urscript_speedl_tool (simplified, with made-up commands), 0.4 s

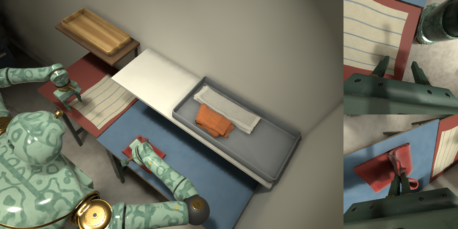R -93 1089 495, -14 86 48, -70 -43 56, 6. L -443 1080 734, 11 99 -11, -62 -1 -79, 60. Base. Camera 1960, 4 84 54, 100 -5 0

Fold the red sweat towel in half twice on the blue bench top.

right: speedl(in_tool([-0.001, -0.024, 0.007, -0.08, 0.01, 0.03]), a=5)
right: rq_move(255)
left: speedl(in_tool([0.000, 0.000, 0.000, 0.00, 0.00, 0.00]), a=5)
left: rq_move(116)
set_base([0.000, 0.000, 0.000])
